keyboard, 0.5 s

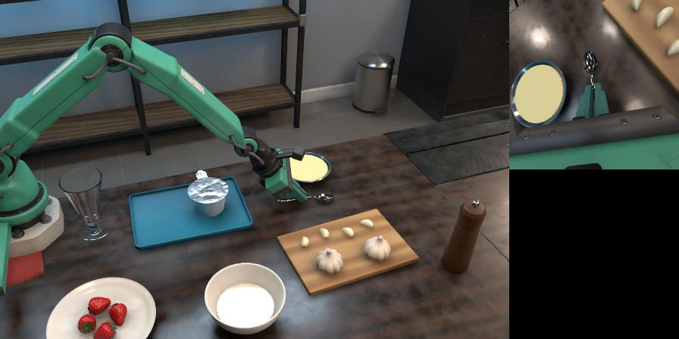R 109 785 932, 61 79 9, 2 10 -99, 5. Camera 803, 0 60 80, 100 1 0

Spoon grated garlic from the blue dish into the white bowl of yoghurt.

> a13 r44 w19 k1 q2 j4 x5
